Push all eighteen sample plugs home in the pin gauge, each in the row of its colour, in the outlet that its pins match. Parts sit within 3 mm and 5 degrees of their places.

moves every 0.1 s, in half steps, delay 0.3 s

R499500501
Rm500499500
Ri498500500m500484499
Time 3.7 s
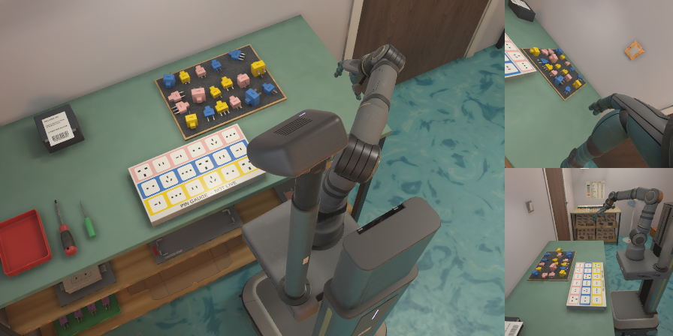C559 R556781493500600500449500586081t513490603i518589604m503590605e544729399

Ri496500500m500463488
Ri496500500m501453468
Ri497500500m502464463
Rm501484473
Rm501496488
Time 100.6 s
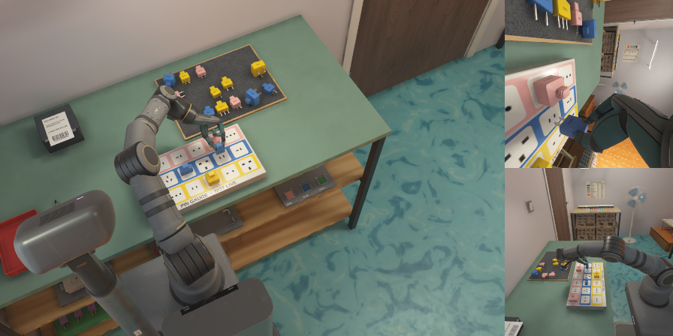C559 R462825474532570436590500545005t514525604i513550605m505536553e420761418

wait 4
R503502500
R503506500501498501500
R506510500
R506512500501496504500
R506512500
R504512499
R501510499
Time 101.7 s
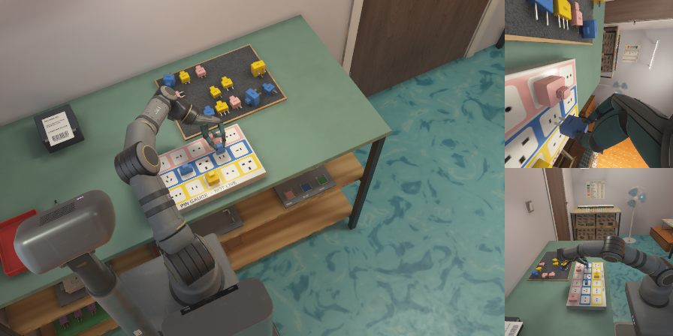C559 R462825474532570436589500545005t514525604i513550605m505534554e420761418

R500510500
R500510500
R501510501
R501510501
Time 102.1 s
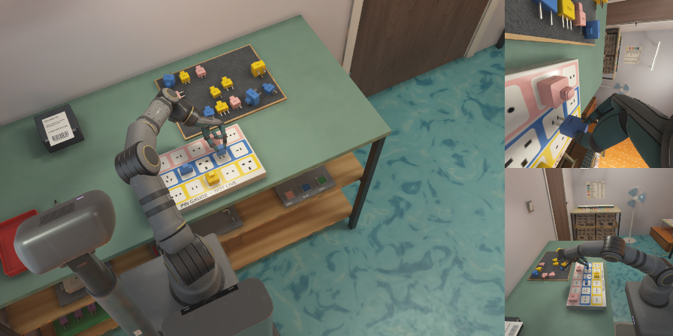C559 R463828474532571437589502546005t514525604i513550605m505534554e420761418

R501510501
hold
hold
hold
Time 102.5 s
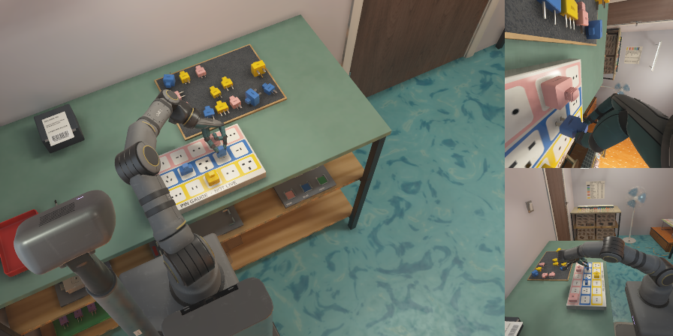C559 R463829474532571437589501546005t513525604i513550605m505534554e420762418

R499510499
R497516497
R497522497
R497524497
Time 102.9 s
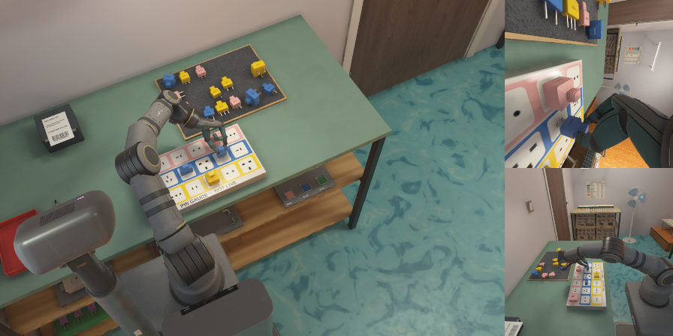C559 R463830474532571437589501546004t512525604i513550605m505534554e420762418

R496524498
R496526498
R496526498
R497522500
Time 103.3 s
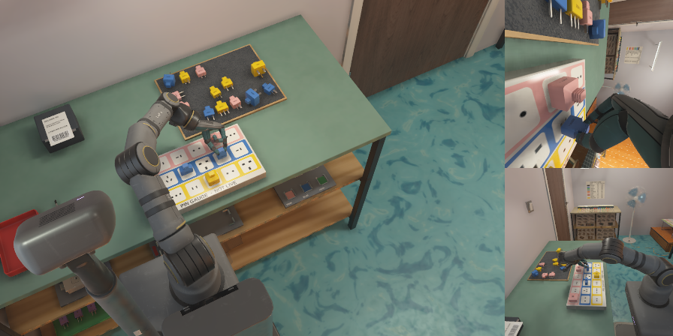C559 R463832473532571437589501546004t511526604i513551605m505534554e419763419

R499514499
R499506499
R500500500
R500494500
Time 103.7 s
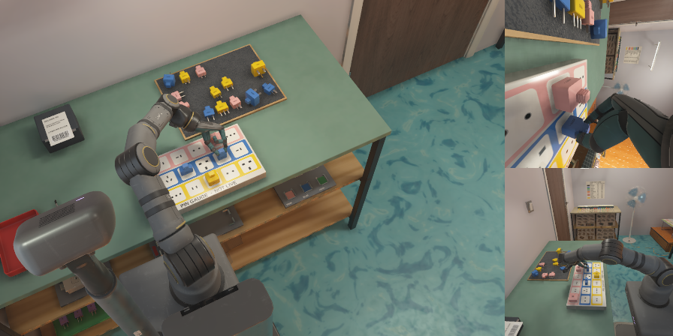C559 R463833474533570437589500546004t511526604i513551606m505534554e419764419

R500492500
hold
hold
hold
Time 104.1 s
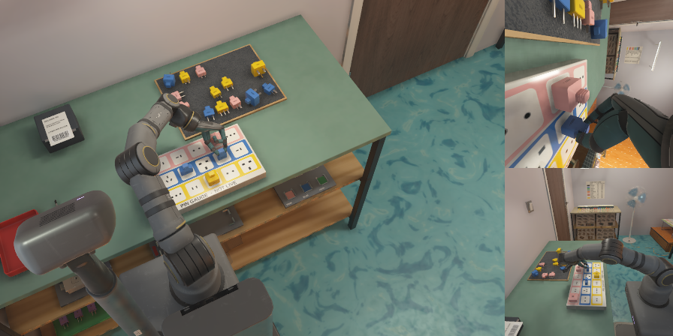C559 R463833474532571437589501546004t512526604i513551606m505534554e419764419

Rt501510497i502489496
R500498500t500503499i500496499
Rt500499500i500501500
R500496500t500499500
R500488500t500498500i500502500
R500478503t500498500i500502500
R491464514498490504500t500494500i500507500m500500501
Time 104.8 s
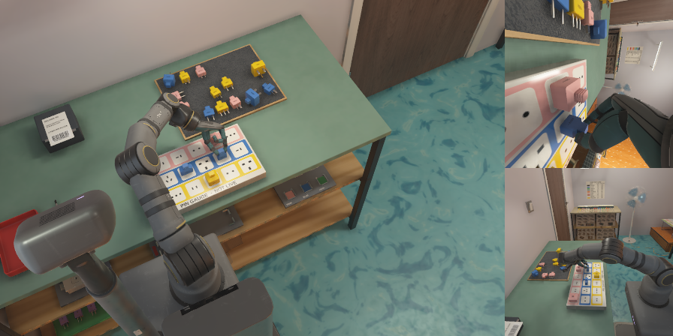C559 R462832474532571437589502546007t513524604i513553606m505534554e419763419

R480456532498478510500t500495500m501500503
R457462560495456521500t500497500m501501506
R439474588494438529500m500502506
R421486609496422534500i500500499m500502505
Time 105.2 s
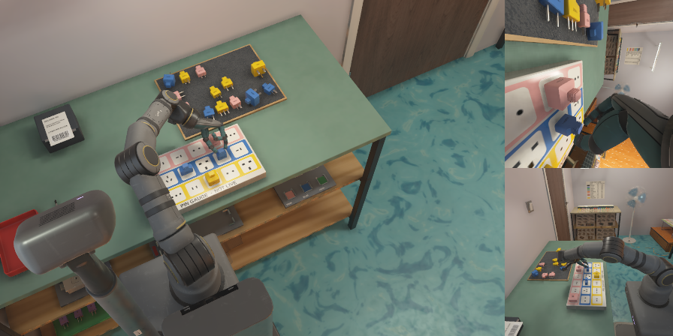C559 R461828475533571438587503550014t513520604i513558606m505534555e420761418

R411490619497412532500
R405494624500408530500
R399496627504404529500m500501501
R396498627510404523500
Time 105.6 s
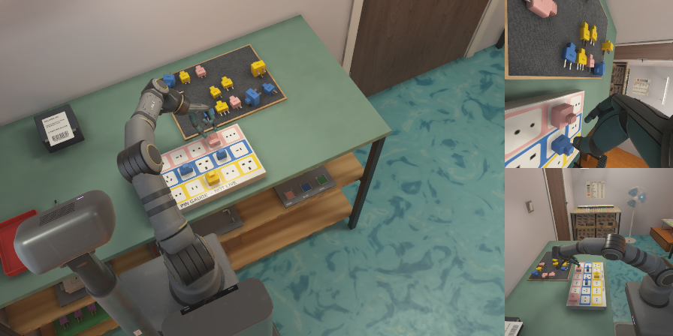C559 R452825488541575447566516574017t513519604i513560605m505536561e421759418

R395500628516402521500
R393502626523404514500
R395508622528408510500
R408518607531420504500
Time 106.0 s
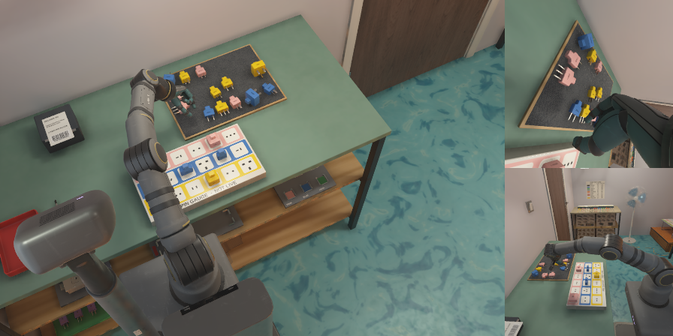C559 R435824512551583477511520597017t513519604i513560605m505537562e425763422

R426526586528436504500
R452532557521458502500
R474530531513476502500
R489522515
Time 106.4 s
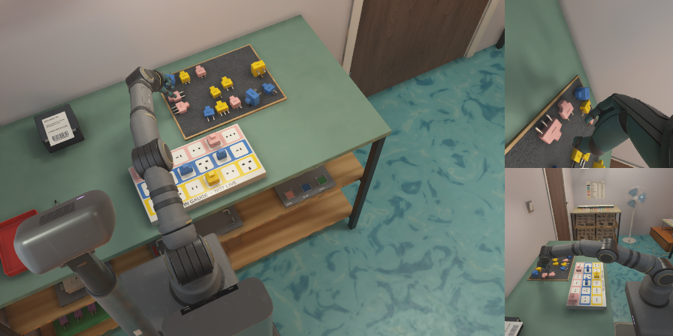C559 R421826529551585510469508595017t513519604i513560605m505537562e426768425

R497512506
hold
hold
hold
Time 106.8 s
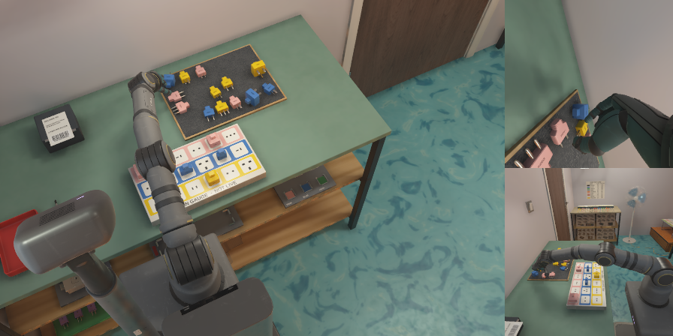C559 R416830535548585523456501590017t513519604i513560605m505537562e427774427

hold
R503512500
R503526500
R501544501501502501500
R500554500
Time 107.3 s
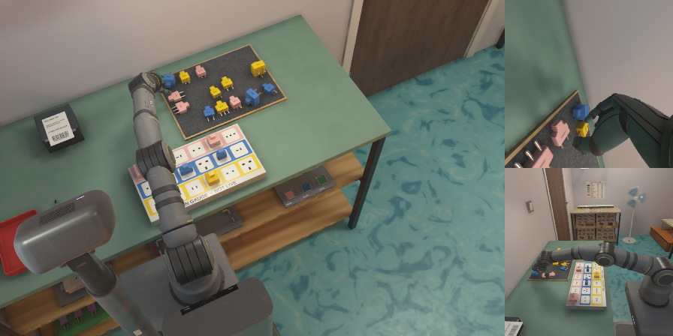C559 R416830535548585523456500590017t513519604i513560605m505537562e427774428

R500554500
R500552500
R500540500
R500532500
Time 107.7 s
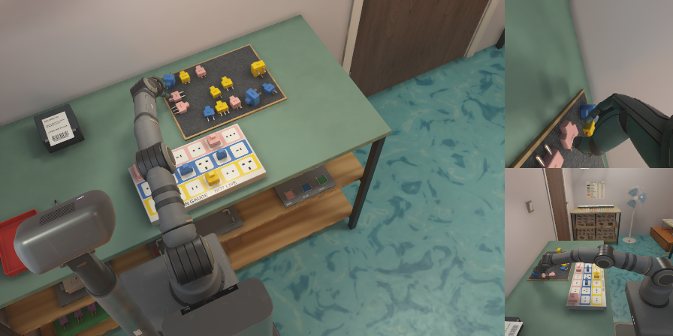C559 R416837535548585523457500590017t513519604i513560605m505537562e426777428

hold
hold
hold
R500500500
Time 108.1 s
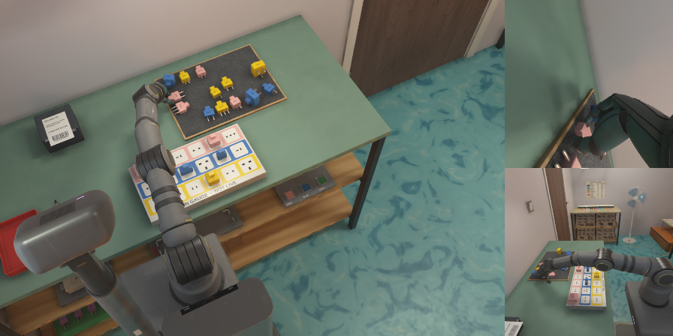C559 R416844535548585523457500590017t513519604i513560605m505537562e426780429

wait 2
Rt500504500i500497500
R500502500
Rt500504500i499497500
Rt500504500i499497500
Rt501504500i500497500
Rt501504500i500496500
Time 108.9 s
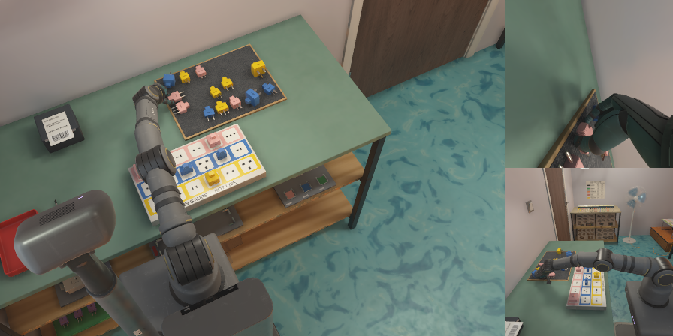C559 R416844535548585523457500590014t513521604i513558605m505537562e426781429

Rt501504500i500496500
R503500500t501504500i500496500
R503490500t501505500i501495500
R503474500t501506498i501494498
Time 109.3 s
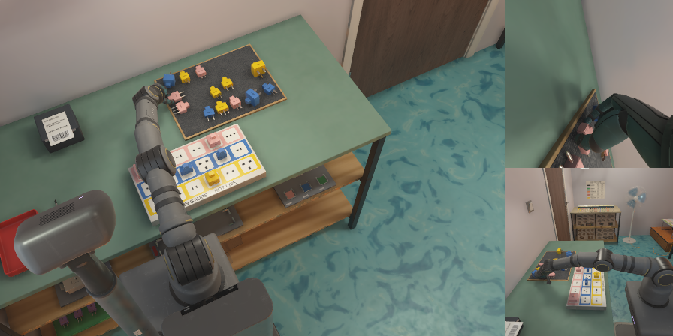C559 R416845535548585523457500590010t512524604i513555605m505537562e426781429

R499450499500502503500t502517494i503483494m500500498
R495430494500504508500t502519492i503482492m500500497
R485424481502512526500t501514495i502487495
R478430466503522545500m500500497
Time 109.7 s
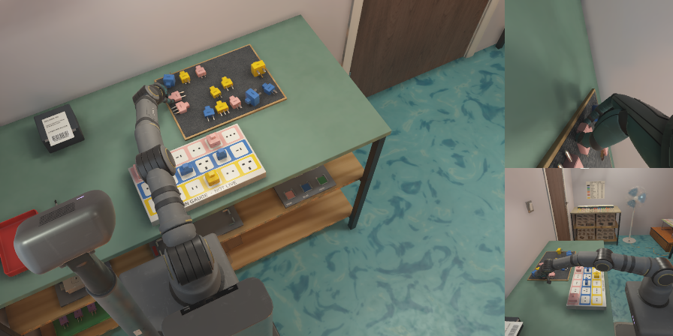C559 R416844535548585523457500590006t512526605i513553606m505537562e426780429

R473442452507536567500
R473454443509546581500m500500497
R483462443511556587500
R493468444514560587500m500500497
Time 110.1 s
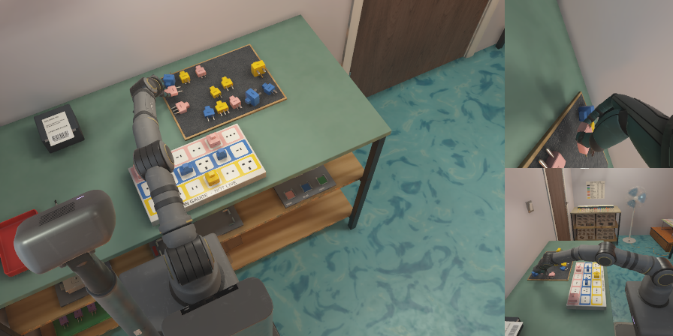C559 R414833533539589522462494592005t512527604i513552605m505537559e426771426

R505470446517566584500
R517470450519568583500m500500498
R526470452522570580500t502515495i502485495m500500498
R535468452523570579500t502518493i503482493m500501498
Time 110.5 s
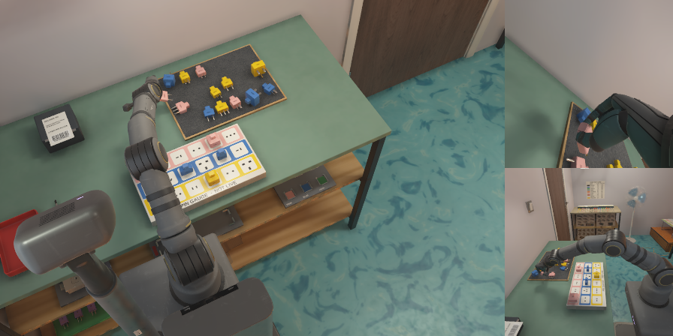C559 R409826524502597522495478597005t512527604i513552605m505537556e425756417

R542468451526572576500t503522492i504479491
R549468450527574575500t504524490i505476489
R555470450528574569500t504527488i505474487
R555472450525570564500t504530485i506471484
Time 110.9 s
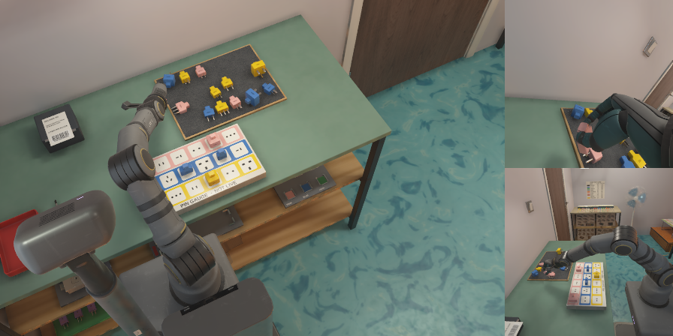C559 R411821517470587539542476588005t512527604i513552605m506537553e419749407

R546478458522556551500
R534484469517540536500
R519492483509524519500
hold
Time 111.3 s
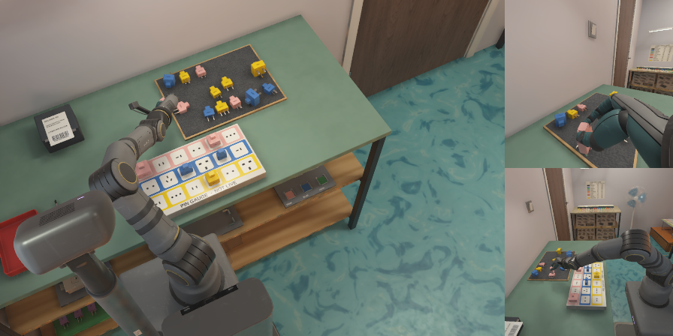C559 R419816509460565565580490560005t512528604i513552605m505538553e410748396

Rt504523490i504477489
Rt503515495i503484494m500500499
R500500503500500500500t503512496i502487495
hold
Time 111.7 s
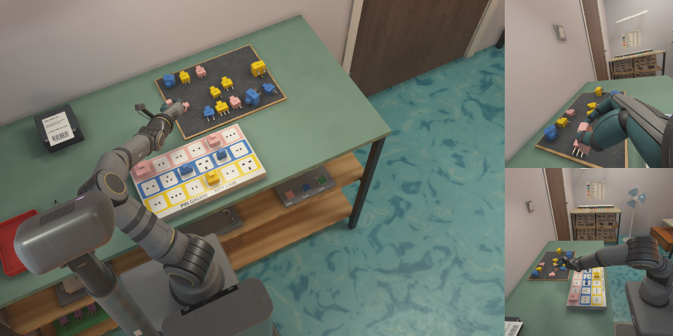C559 R423813505463553576590500543004t512528604i513552605m505538553e405750391

Rm499496502
hold
hold
Rt501513495
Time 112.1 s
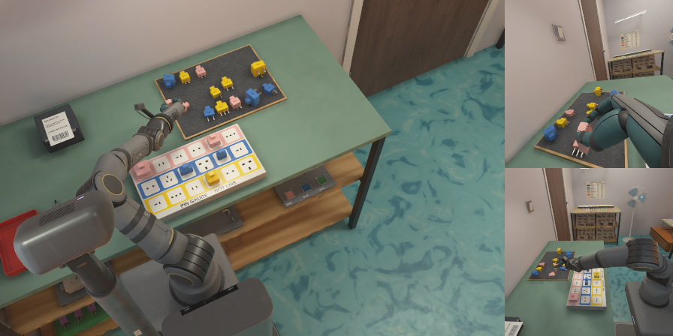C559 R423813506464553576590500543006t513527604i514552605m506538552e404751391

hold
Rt501514496
hold
hold
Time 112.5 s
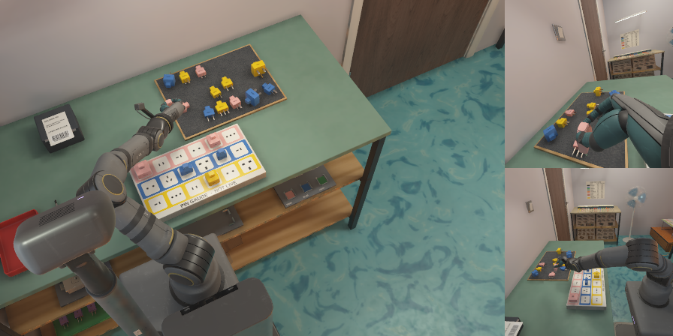C559 R423813506464553576590500543004t512527604i514552605m505534554e404751391

hold
hold
B496500500
B485497500
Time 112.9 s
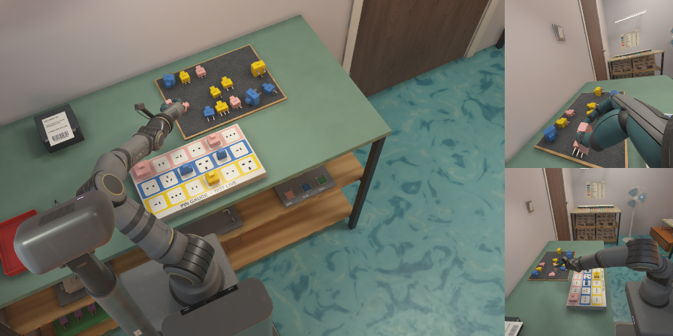C559 R423813506464553576590500543004t512527604i514552605m505534554e404751391

B469493501
B454490502
B446488502
B444488502
B450489501
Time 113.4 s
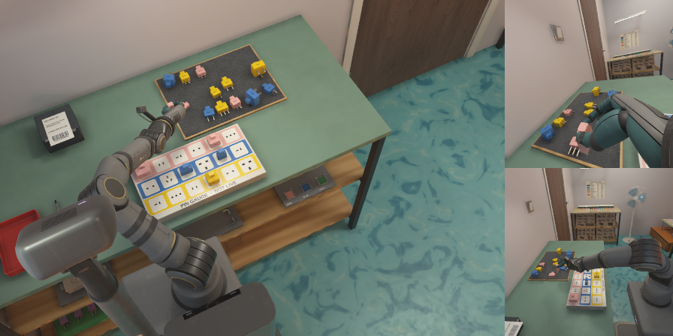C559 R426814502464553576590500543004t512527604i514552605m505534554e408751387

R501500501 B461491501
B477495501
hold
hold
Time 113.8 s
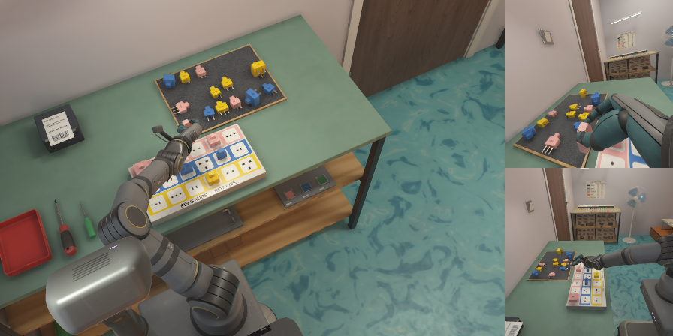C559 R439813484463553576590500544004t512527604i514552605m505534554e421751369

hold
hold
hold
hold
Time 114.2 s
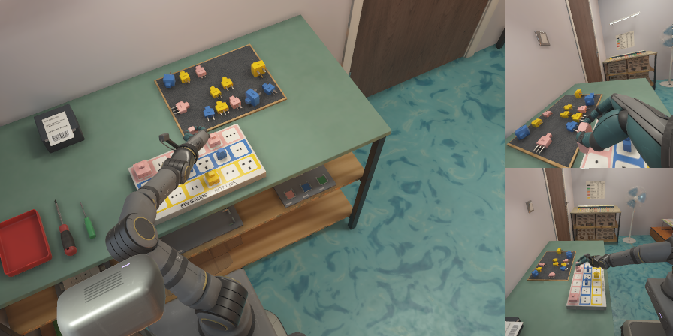C559 R442813479463553576590500544004t512527604i514552605m505534554e424751365

R501512501497500500500
R503524503493502501500
R504540504487502501500
R503548506487504501500
R504550504487504501500
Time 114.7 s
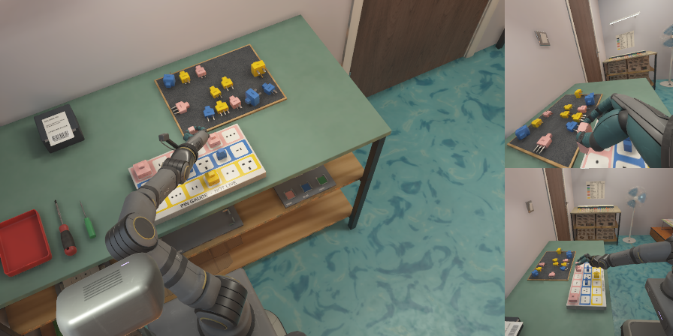C559 R442813479463553576590500544004t512527604i514552605m505534554e424751365

R501548501
R501538501
R501530501
hold
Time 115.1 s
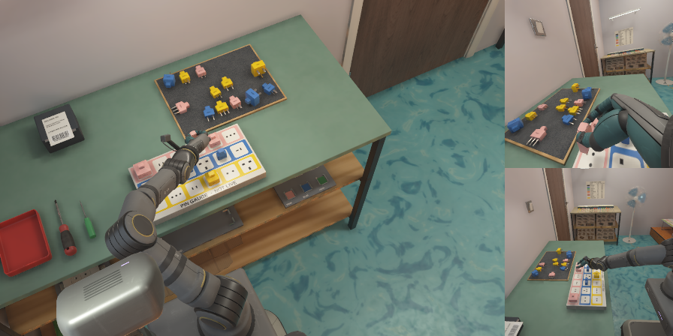C559 R443821480464558573591503542004t512527604i514552605m505534554e423754367

hold
hold
hold
R501500499
